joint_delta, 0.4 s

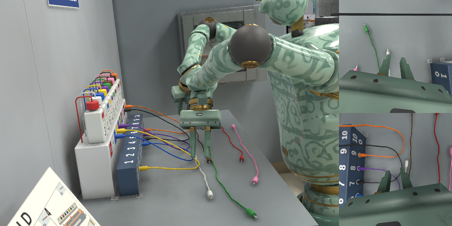R joints 134 33 -128 117 -123 106 -61, 478 -256 124, 14 -48 -87, -97 -23 -3, 26. L joints 130 30 -122 117 -125 111 -63, 472 224 123, 15 48 -87, 96 -29 0, 26. Torso joints 236. Base. Camera 561 1211 504, -2 -97 -25, -99 4 -9

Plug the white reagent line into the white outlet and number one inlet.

R438536470510480511624500 L423520492487475515619500 T499 B500500500
